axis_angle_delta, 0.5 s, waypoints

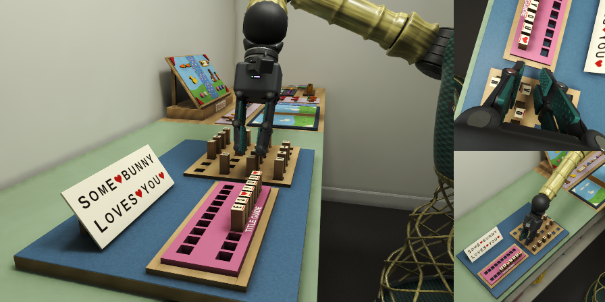R 723 113 861, 19 38 -90, 90 -43 0, 26. Camera 866 703 1036, -16 -94 -30, -99 16 1

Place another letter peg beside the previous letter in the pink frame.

position: 0.0 -0.1 -1.4; rotation: -0.58 -0.19 0.79 0.1
